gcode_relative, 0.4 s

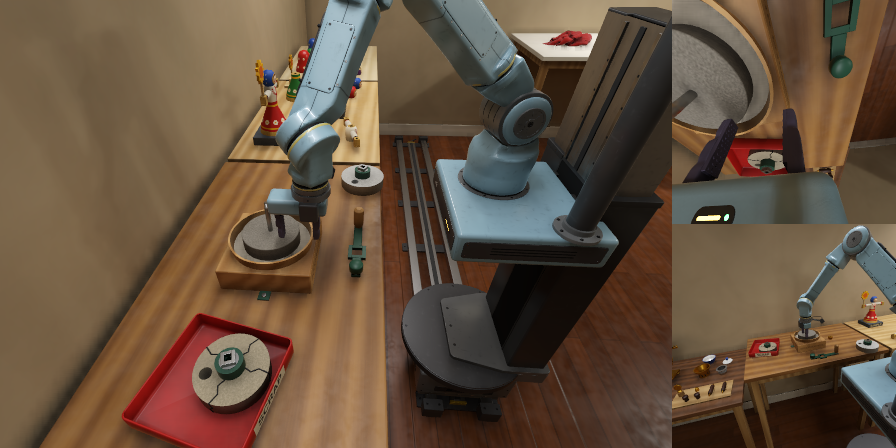R 474 262 115, 1 0 -100, -100 0 -1, 56. Base. Camera 382 767 557, 7 -77 -64, -100 -8 -2

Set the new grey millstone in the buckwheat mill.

G91 G1 X-35.6 Y-104.3 Z-2.7 A0.4 B-0.1 C-11.3 S55.7
